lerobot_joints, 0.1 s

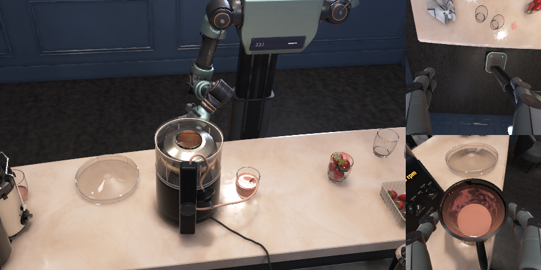R joints -2 14 127 -32 -102 146, 436 -435 76, 30 -69 -66, -92 -40 0, 114, tips 0 -66 145, 12 65 146, -12 65 147. L joints 16 136 86 -45 110 -93, 324 498 517, 0 0 -100, 0 -100 0, 126, tips 0 75 145, 12 -74 147, -12 -74 147. Torso joints 936. Camera 1631 -563 1119, -75 14 -65, 15 99 4
{"right_j1.pos": -2.2, "right_j2.pos": 13.6, "right_j3.pos": 126.5, "right_j4.pos": -31.9, "right_j5.pos": -102.4, "right_j6.pos": 146.3, "right_grip.pos": 90, "right_thumb_x.pos": 0.0, "right_thumb_y.pos": -66.0, "right_thumb_z.pos": 145.4, "right_index_x.pos": 11.5, "right_index_y.pos": 65.1, "right_index_z.pos": 146.5, "right_middle_x.pos": -11.5, "right_middle_y.pos": 64.7, "right_middle_z.pos": 146.9, "left_j1.pos": 16.4, "left_j2.pos": 136.3, "left_j3.pos": 85.5, "left_j4.pos": -44.7, "left_j5.pos": 109.6, "left_j6.pos": -93.3, "left_grip.pos": 100, "left_thumb_x.pos": 0.0, "left_thumb_y.pos": 75.1, "left_thumb_z.pos": 145.4, "left_index_x.pos": 11.5, "left_index_y.pos": -74.1, "left_index_z.pos": 146.5, "left_middle_x.pos": -11.5, "left_middle_y.pos": -74.1, "left_middle_z.pos": 146.5, "t1.pos": 935.7}

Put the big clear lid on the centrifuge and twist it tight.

{"right_j1.pos": -1.2, "right_j2.pos": 11.3, "right_j3.pos": 128.0, "right_j4.pos": -34.4, "right_j5.pos": -103.3, "right_j6.pos": 143.3, "right_grip.pos": 91, "right_thumb_x.pos": 0.0, "right_thumb_y.pos": -66.0, "right_thumb_z.pos": 145.4, "right_index_x.pos": 11.5, "right_index_y.pos": 65.5, "right_index_z.pos": 147.2, "right_middle_x.pos": -11.5, "right_middle_y.pos": 65.0, "right_middle_z.pos": 146.8, "left_j1.pos": 16.4, "left_j2.pos": 136.2, "left_j3.pos": 85.5, "left_j4.pos": -44.8, "left_j5.pos": 109.7, "left_j6.pos": -93.3, "left_grip.pos": 100, "left_thumb_x.pos": 0.0, "left_thumb_y.pos": 75.1, "left_thumb_z.pos": 145.4, "left_index_x.pos": 11.5, "left_index_y.pos": -74.1, "left_index_z.pos": 146.5, "left_middle_x.pos": -11.5, "left_middle_y.pos": -74.1, "left_middle_z.pos": 146.5, "t1.pos": 935.7}
